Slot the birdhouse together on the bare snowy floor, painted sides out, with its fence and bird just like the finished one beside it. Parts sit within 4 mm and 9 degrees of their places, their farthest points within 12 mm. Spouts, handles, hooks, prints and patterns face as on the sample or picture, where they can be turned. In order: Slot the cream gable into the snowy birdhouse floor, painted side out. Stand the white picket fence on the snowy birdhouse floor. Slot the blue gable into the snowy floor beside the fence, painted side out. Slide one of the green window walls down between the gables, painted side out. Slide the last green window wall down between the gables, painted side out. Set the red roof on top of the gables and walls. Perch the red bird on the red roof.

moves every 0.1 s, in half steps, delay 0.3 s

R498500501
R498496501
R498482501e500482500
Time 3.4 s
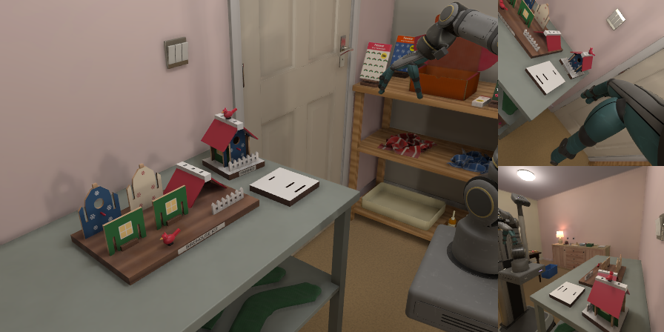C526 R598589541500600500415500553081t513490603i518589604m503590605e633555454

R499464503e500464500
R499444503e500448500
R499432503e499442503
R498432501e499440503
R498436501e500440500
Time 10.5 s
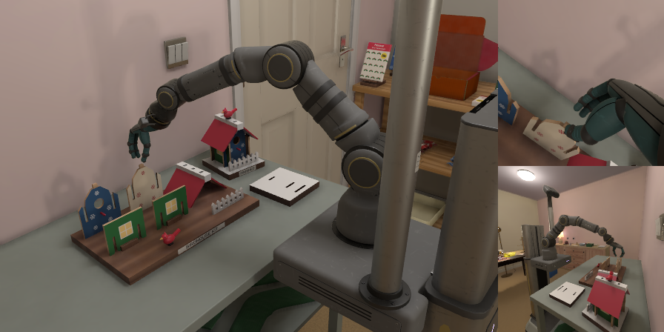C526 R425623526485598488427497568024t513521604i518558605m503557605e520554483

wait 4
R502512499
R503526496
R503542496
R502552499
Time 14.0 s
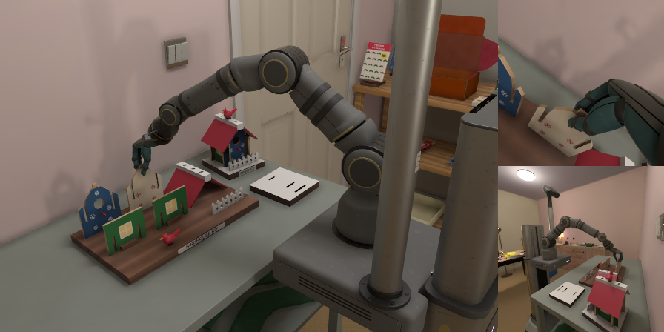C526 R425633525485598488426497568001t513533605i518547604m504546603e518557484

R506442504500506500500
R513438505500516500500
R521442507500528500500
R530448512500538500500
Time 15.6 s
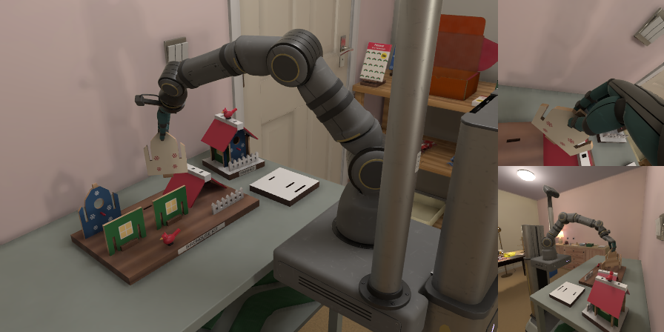C526 R441610532480598500487498599001t513533605i518547604m504546603e522547467

R552480524500554500500
R554482523500554500500
R554486524500554500500
R557488525500554500500
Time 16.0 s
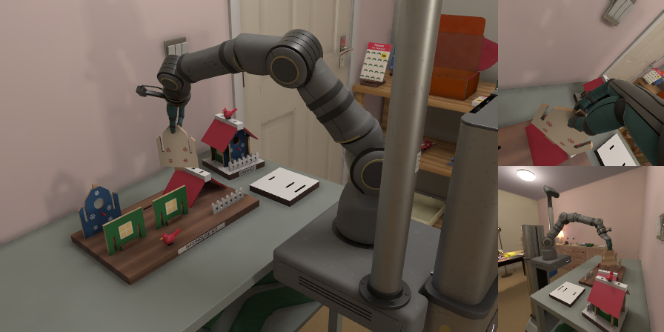C526 R448607535480598504512498599001t513533605i518547604m504546603e521547465

R557490525500554500500
R560494526499554498500
R561496528499554498500
R562500530499554498500
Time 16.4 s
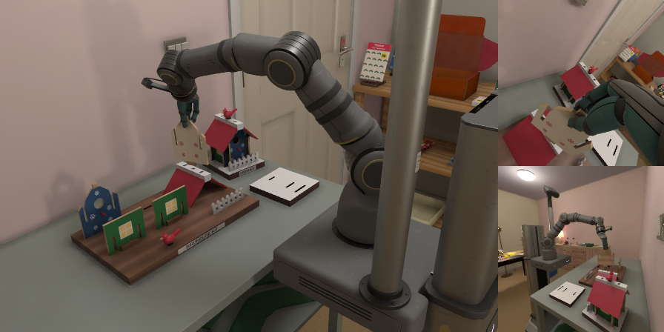C526 R457605539482598510543498590001t513533605i518547604m504546603e520547465

R562502530500554500500
R563506529500554500500
R564508531500554500500
R564512531500554500500
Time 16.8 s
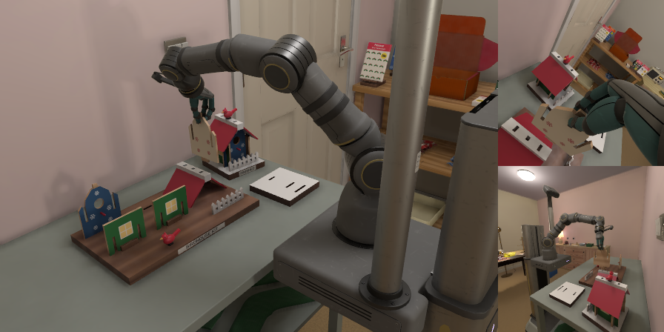C526 R465604542486598514564498577001t513533605i518547604m504546603e518549466

R565516533500554500500
R565518533500554500500
R564520531500552500500
R564522531498552501500
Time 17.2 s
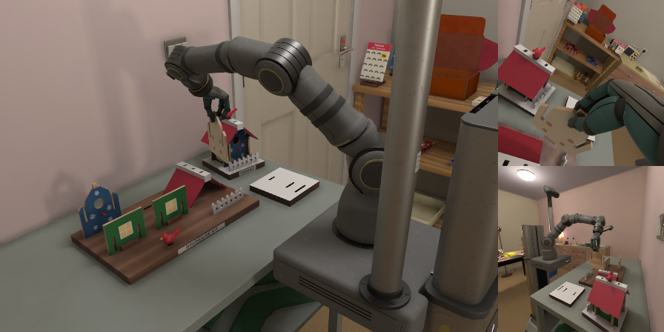C526 R476605547490598518585499553001t513533605i518547604m504546603e517551469

R564524531498554501500
R564526531500554500500
R562526530500554500500
R562528530500554500500
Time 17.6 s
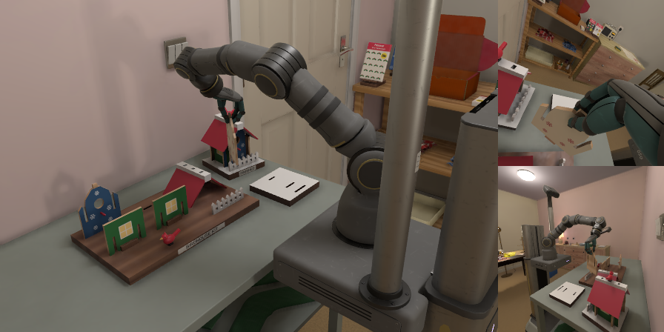C526 R485608551495598519595499531001t513533605i518547604m504546603e515555473

R560528531500554500500
R559528529500554500500
R556528528500554500500
R555530526500552500500
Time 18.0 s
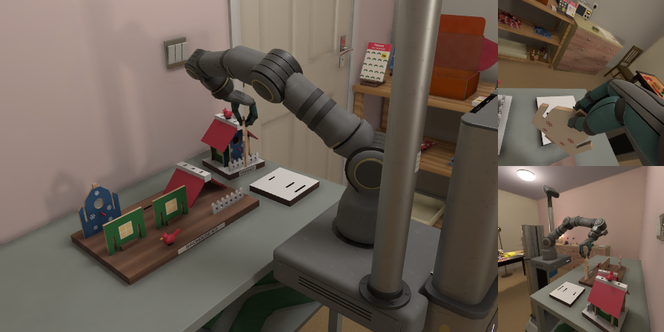C526 R494612556500598520600499503001t513533605i518547604m504546603e513559480

R554530527500552500500
R551530526501550502500
R547528524501548502500
R541528520501542502500
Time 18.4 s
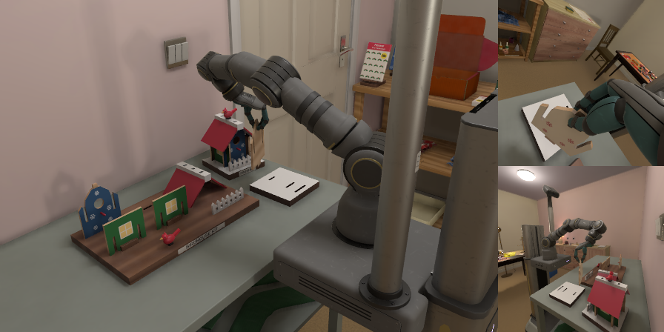C526 R504617560506598519596499472001t513533605i518547604m504546603e513564487

R533528517500536500500
R523530511500524500500
R514530506498516501500
R508524503
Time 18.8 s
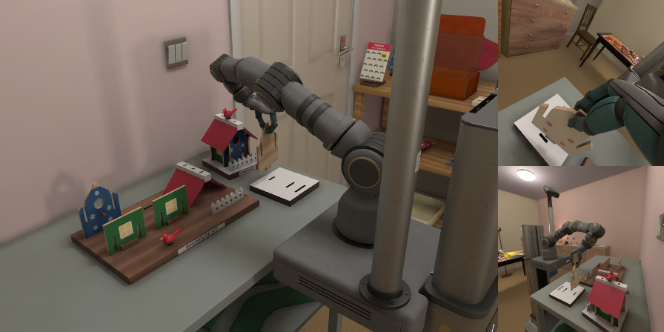C526 R511621563510598518587500451001t513533605i518547604m504546603e515569495

hold
hold
hold
hold
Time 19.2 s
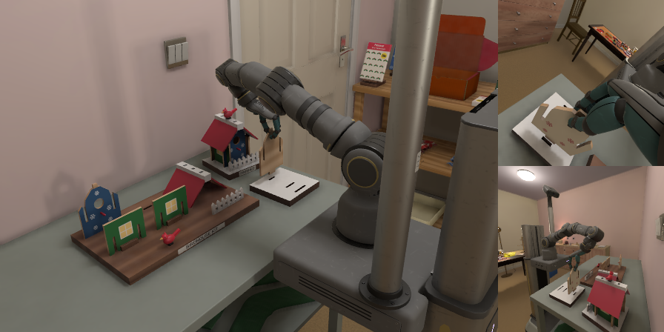C526 R513626565512598516581500442001t513533605i518547604m504546603e517573499

hold
R500502500502500499500
R502506499504502500500
R501510497
R501512497504504500500
R501512497
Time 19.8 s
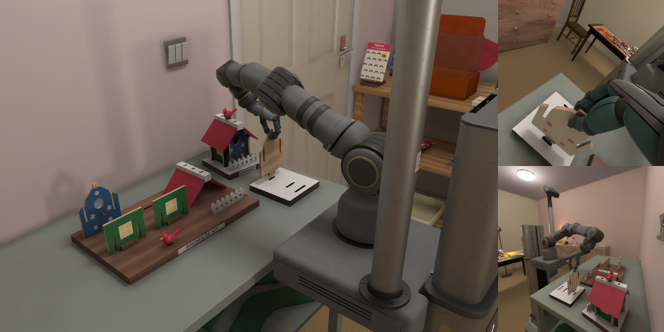C526 R514627565511598516581500442001t513533605i518547604m504546603e517573499

R500514500
R500514500
R500514500
R500514500
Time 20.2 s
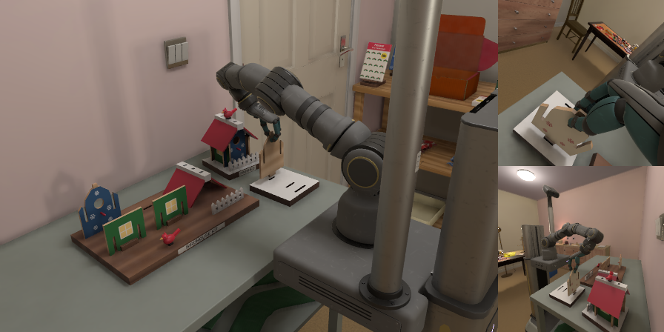C526 R514628564512598518580501440001t513533605i518547604m504546603e516572498

R500514500
R503514501
R503516501
R503518501
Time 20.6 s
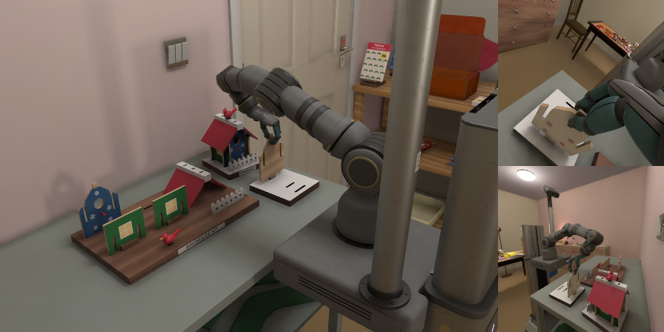C526 R514631564512598518580501440001t513533605i518547604m504546603e516573498

R500518500
R500516500
R501498502
hold
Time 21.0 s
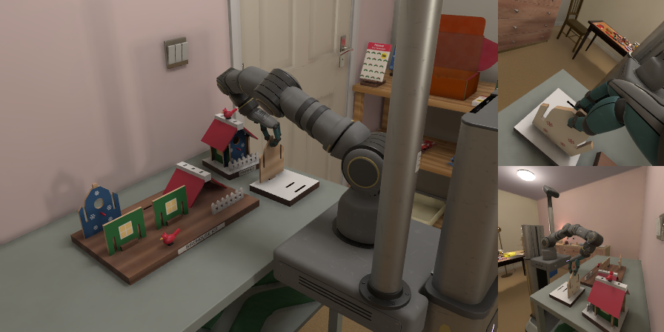C526 R514632564512598519580502440001t514533605i518547604m504545603e515574498

R501494502
hold
hold
hold
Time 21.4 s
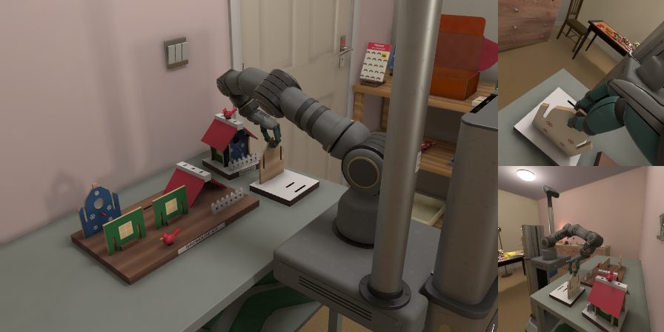C526 R514633564512598518580502440001t514533605i518547604m504546603e515574498

R500498500t500508497i499498499m500502501
R500502500t502523490i499489495m500497499
R500504500t504535479i498479489m500491496
R500506500t505538475i498475486m500488494
R502508499
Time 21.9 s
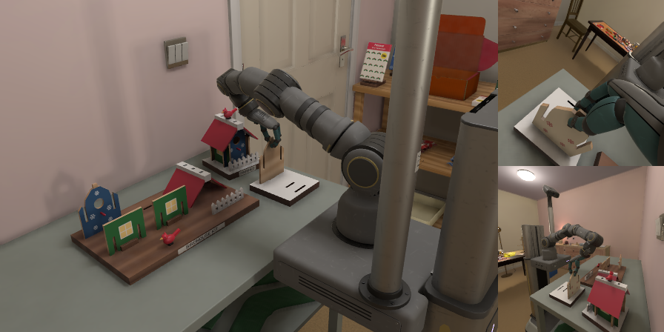C526 R514633564512598518580501440002t514533605i518548605m504547604e515574498

R500510500
R500514500t505536476
R500518500m503488494
R500520500
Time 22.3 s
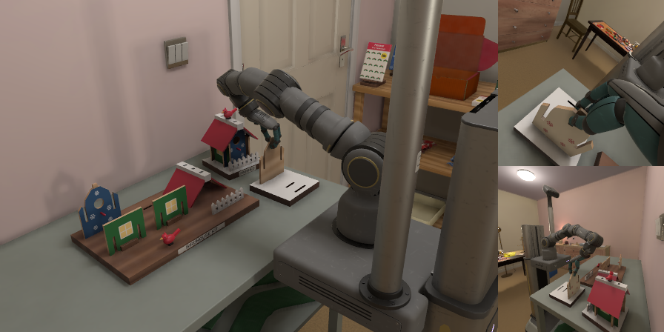C526 R514633564512598518580501440000t514535604i518547605m502546604e515574498

R500522500
hold
Rt504537475i498476487m499489495
hold
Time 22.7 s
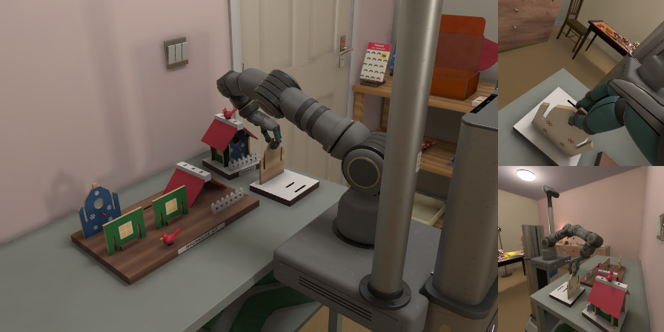C526 R514634564512598519580501440000t515535604i518547605m505546604e515574498

hold
R500508504t501521490i499487494m500494497
R500498504t500499500i500499500m501500500
R500498504i500501500m501501500
Rt500499500i500502500m500502500
R501498502t500499500i500502500m500502500
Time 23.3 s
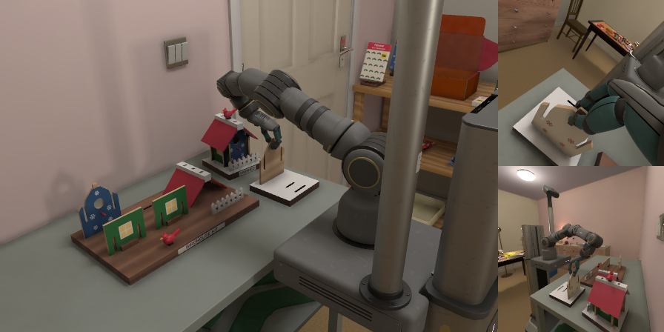C526 R514634564512597519580501440000t515535604i518548605m505547604e515574498

Rt500498500i500503500m500503500
Rt499490500i500508500m500508501
Ri500507500m499507501
Rt498493500i499503500m499504501
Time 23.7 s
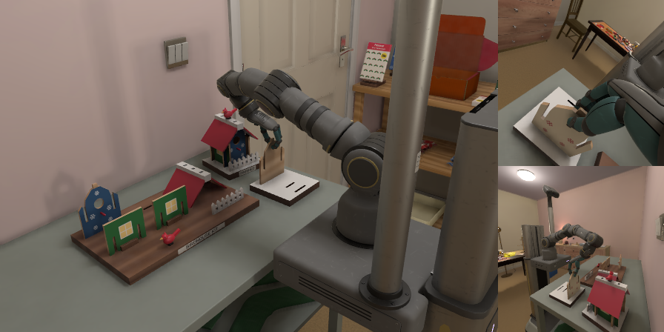C526 R514634564512598518580501440005t515532605i518550605m505549604e515574498

hold
Rm499500500
Rm499500500
R500500500
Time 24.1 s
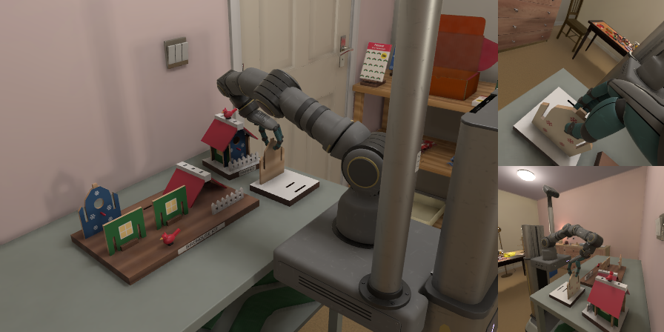C526 R514633564512598518580501440020t513523605i518556605m504556605e515574498

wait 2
R500488500t500498500i500502500m500502500
R500474500
R500454500500498500500
R499442498500494500500
R497442495500482500500
R496450491499472503500
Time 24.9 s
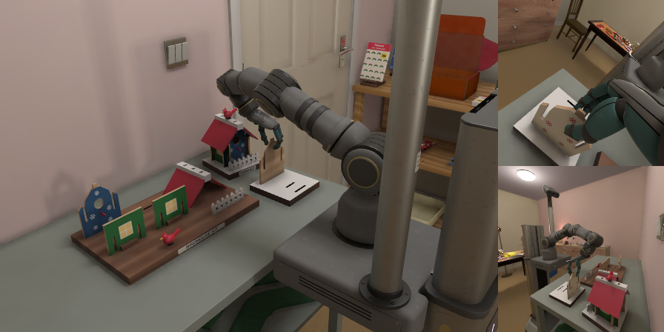C526 R514632564512598518580501440023t513521605i517557605m503557605e515573498

R494462487497460504500
R490470485497454504500
R489478483496448502500
R488482481496446502500
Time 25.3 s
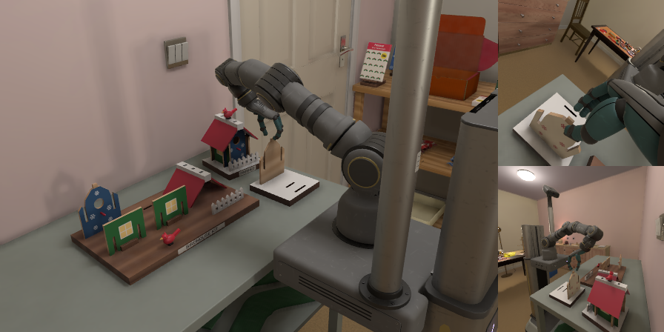C526 R513625564511598519583502444024t513521605i517557605m503558605e516569495

R488486481496446502500
R488488479496446502500
R488492479496446502500
R488494479496446502500
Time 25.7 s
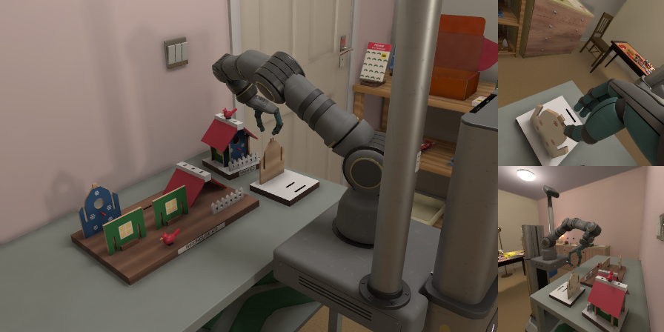C526 R511620561504598519595503468024t513521605i517557605m503558605e516561488

R487498478496446502500
R485500478496446502500
R484502477496446500500
R484504477496446500500
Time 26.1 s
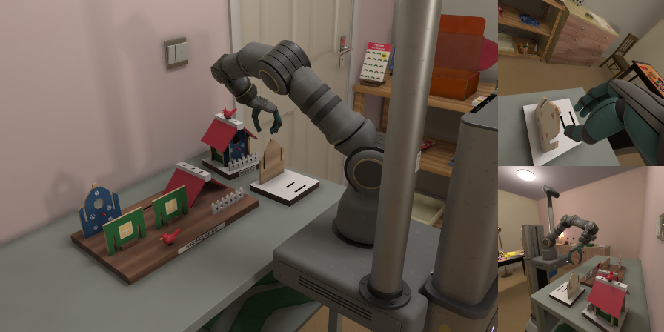C526 R509619558498598518600503496024t513521605i517558605m503558605e518554480

R484506477496446500500
R483508475496446500500
R481508476496446500500
R480510474496446500500
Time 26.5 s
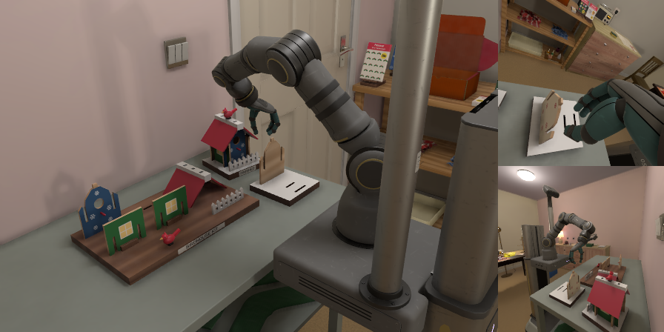C526 R507619554493599514597504524024t513521605i517558605m503558605e522548474

R480512474496446500500
R480514474496444500500
R482516473497446499500
R480518474496446497500
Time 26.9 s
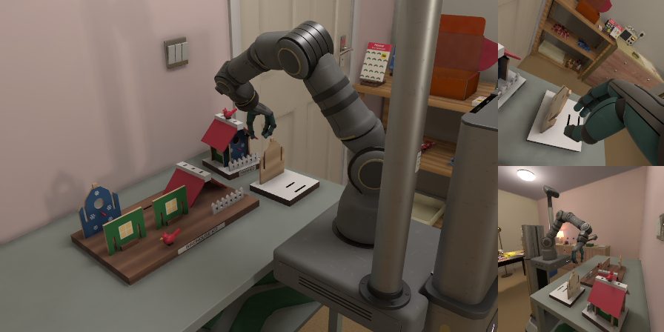C526 R504620551489599509586505550024t513521605i517558605m503558605e527543470

R480518472496446497500
R478520473496446497500
R478520473496446497500
R478522473496446497500
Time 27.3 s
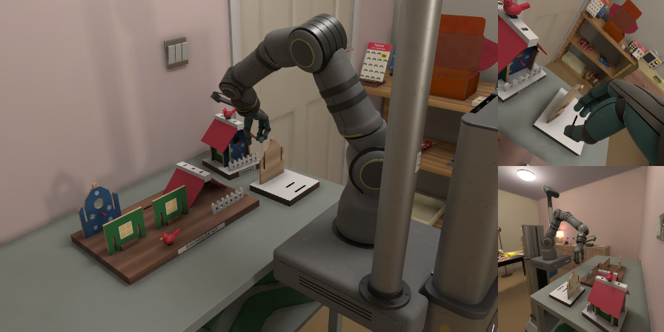C526 R501622546488599504568505573024t513521605i517558605m503558605e533540467

R478522473496446497500
R477524471496446497500
R478524473496446497500
R475524472496446497500
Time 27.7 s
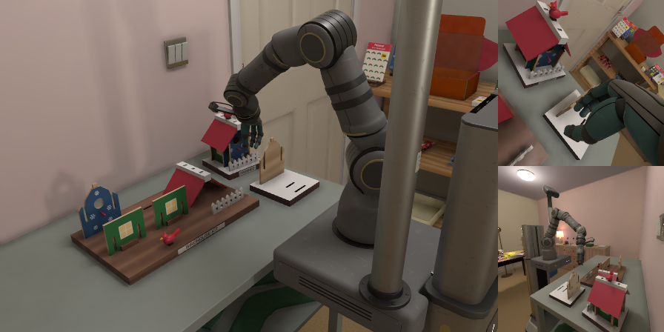C526 R497625542489599499545506589024t513521605i517558605m503558605e537538466

R476524474496446497500
R476526474498446496500
R476526474498444496500
R476526474498444496500
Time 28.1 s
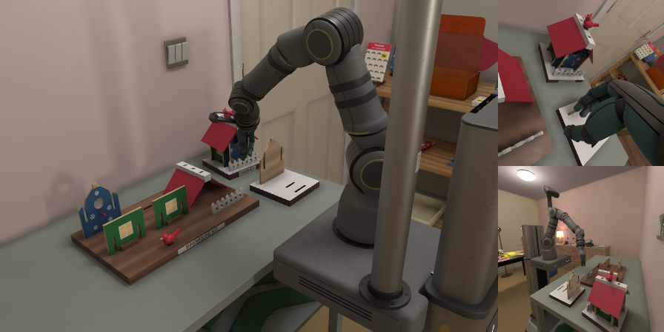C526 R494629537492600494518507598024t513521605i517558605m503558605e539537466

R474526475498446496500
R475526477499446498500
R475526477501446497500
R477528476501446497500
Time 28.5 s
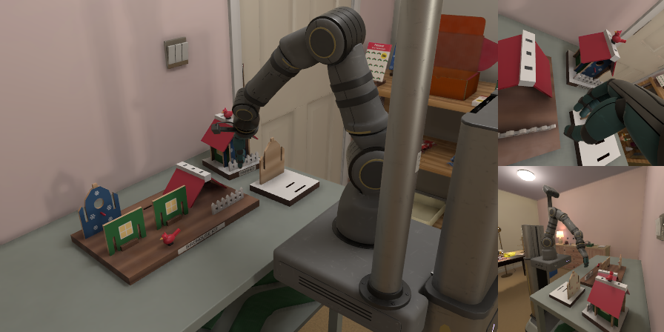C526 R490633533496600491490508599024t513521605i517558605m503558605e540537466

R477528476500446496500
R476528478500446496500
R477526480501448497500
R478526482501452497500
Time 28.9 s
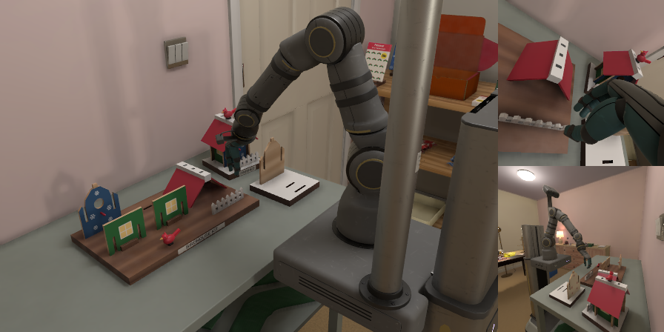C526 R486637529501600491462509592024t513521605i517558605m503558605e540537468

R481526485501456497500
R485528487501464497500
R489530492500474500500
R495532494500484500500
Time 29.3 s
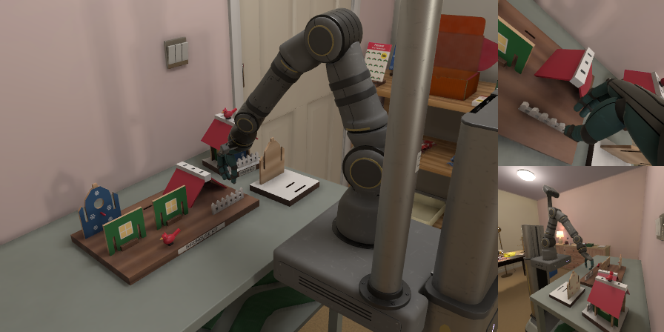C526 R483641526505600492441509581024t513521605i517558605m503558605e540538473

R498526496
hold
hold
hold
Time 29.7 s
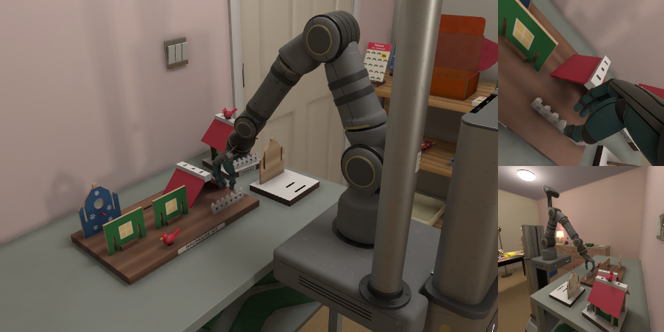C526 R481646525507600493427510568024t513521605i517558605m503558605e540540478

hold
R500510504
R501520506
R501532506
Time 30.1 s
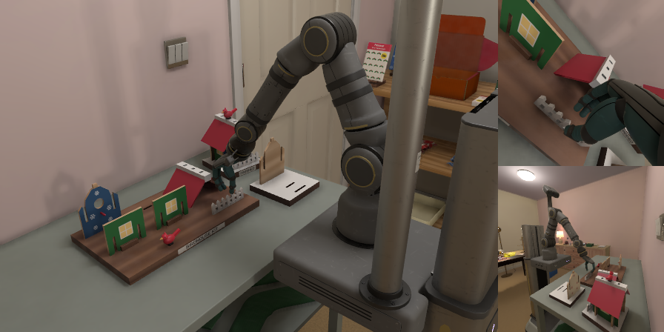C526 R481648524508600494426510567024t513521605i517558605m503558605e539540479

R503538505
R502536504
R501530502
R501520502
